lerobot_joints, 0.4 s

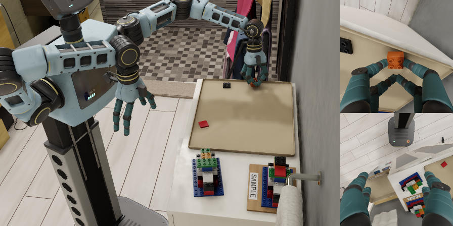R joints 157 29 -124 117 -36 76 153, 338 -84 285, 0 0 -100, 0 100 0, 112, tips 19 -66 131, 19 66 131, -19 66 131, -19 -66 131. L joints 97 86 -112 78 -73 68 30, 443 540 35, 17 -19 -97, 73 69 -1, 24, tips 19 19 130, 19 -22 130, -19 -4 128, -19 5 128. Torso joints 796. Base. Camera 984 -759 1062, -47 61 -64, 83 55 -8
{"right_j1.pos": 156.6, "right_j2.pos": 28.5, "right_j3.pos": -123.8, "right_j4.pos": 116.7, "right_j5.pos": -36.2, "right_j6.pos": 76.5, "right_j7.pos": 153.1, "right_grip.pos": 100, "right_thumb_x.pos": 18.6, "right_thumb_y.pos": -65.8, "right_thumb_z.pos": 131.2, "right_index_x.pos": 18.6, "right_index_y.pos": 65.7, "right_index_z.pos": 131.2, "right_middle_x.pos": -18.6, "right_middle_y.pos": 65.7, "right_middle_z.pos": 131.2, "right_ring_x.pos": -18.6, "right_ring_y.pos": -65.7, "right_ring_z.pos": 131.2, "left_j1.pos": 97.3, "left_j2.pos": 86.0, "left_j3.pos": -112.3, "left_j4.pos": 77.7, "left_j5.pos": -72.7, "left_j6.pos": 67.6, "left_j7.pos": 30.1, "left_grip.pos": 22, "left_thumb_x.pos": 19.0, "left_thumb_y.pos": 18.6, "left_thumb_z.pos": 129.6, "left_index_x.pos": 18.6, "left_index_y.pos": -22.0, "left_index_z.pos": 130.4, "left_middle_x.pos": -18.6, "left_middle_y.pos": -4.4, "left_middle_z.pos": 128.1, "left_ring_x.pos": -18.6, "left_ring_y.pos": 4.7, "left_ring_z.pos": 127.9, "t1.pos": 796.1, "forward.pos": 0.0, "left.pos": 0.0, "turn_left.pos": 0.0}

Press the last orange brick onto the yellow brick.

{"right_j1.pos": 156.6, "right_j2.pos": 28.6, "right_j3.pos": -123.8, "right_j4.pos": 116.7, "right_j5.pos": -36.2, "right_j6.pos": 76.5, "right_j7.pos": 153.0, "right_grip.pos": 100, "right_thumb_x.pos": 18.6, "right_thumb_y.pos": -65.8, "right_thumb_z.pos": 131.2, "right_index_x.pos": 18.6, "right_index_y.pos": 65.7, "right_index_z.pos": 131.2, "right_middle_x.pos": -18.6, "right_middle_y.pos": 65.7, "right_middle_z.pos": 131.2, "right_ring_x.pos": -18.6, "right_ring_y.pos": -65.7, "right_ring_z.pos": 131.2, "left_j1.pos": 102.8, "left_j2.pos": 88.5, "left_j3.pos": -105.8, "left_j4.pos": 84.7, "left_j5.pos": -77.4, "left_j6.pos": 78.0, "left_j7.pos": 37.5, "left_grip.pos": 9, "left_thumb_x.pos": 18.9, "left_thumb_y.pos": -12.4, "left_thumb_z.pos": 113.2, "left_index_x.pos": 18.6, "left_index_y.pos": 23.5, "left_index_z.pos": 99.5, "left_middle_x.pos": -18.6, "left_middle_y.pos": 30.4, "left_middle_z.pos": 97.2, "left_ring_x.pos": -18.6, "left_ring_y.pos": -30.2, "left_ring_z.pos": 97.9, "t1.pos": 796.1, "forward.pos": 0.0, "left.pos": 0.0, "turn_left.pos": 0.0}
